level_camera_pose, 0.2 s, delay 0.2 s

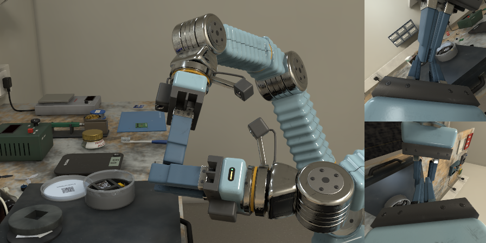R -14 229 571, -19 71 -68, 10 -68 -73, 3. L -32 254 556, -96 0 28, 19 71 68, 24. Camera 1181, 0 29 96, 100 1 0
R497557393481571432510432427003 L492564389404500528519571568024

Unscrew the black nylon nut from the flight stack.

R496557392481571432492430430019 L492564389404500527519570568013
